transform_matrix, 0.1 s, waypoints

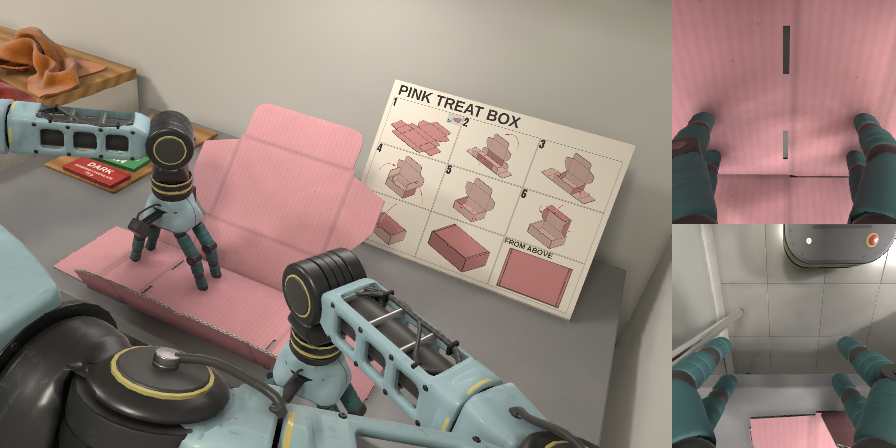R 348 -223 23, 0 1 -100, 0 100 1, 88, tips 19 -52 131, 19 52 131, -19 52 131, -19 -51 131. L 529 117 15, 1 0 -100, -1 100 0, 112, tips 19 66 131, 19 -66 132, -19 -66 131, -19 66 132. Base. Camera -106 -411 633, 78 32 -54, 44 -89 11
right matrix: -1.000 0.002 0.000 0.348 0.002 1.000 0.006 -0.223 0.000 0.006 -1.000 0.023; gripper: 0.088; thumb: 0.019 -0.052 0.131; index: 0.019 0.052 0.131; middle: -0.019 0.052 0.131; ring: -0.019 -0.051 0.131
left matrix: -1.000 -0.006 0.007 0.529 -0.006 1.000 0.000 0.117 -0.007 0.000 -1.000 0.015; gripper: 0.112; thumb: 0.019 0.066 0.131; index: 0.019 -0.066 0.132; middle: -0.019 -0.066 0.131; ring: -0.019 0.066 0.132
base: 0.000 0.000 0.000

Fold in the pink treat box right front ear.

right matrix: -1.000 0.002 -0.002 0.349 0.002 1.000 0.004 -0.223 0.002 0.004 -1.000 0.022; gripper: 0.087; thumb: 0.019 -0.053 0.131; ring: -0.019 -0.052 0.131
left matrix: -1.000 0.006 0.001 0.527 0.006 1.000 -0.001 0.117 -0.001 -0.001 -1.000 0.004; gripper: 0.102; thumb: 0.019 0.063 0.132; index: 0.019 -0.062 0.133; middle: -0.019 -0.061 0.133; ring: -0.019 0.061 0.134
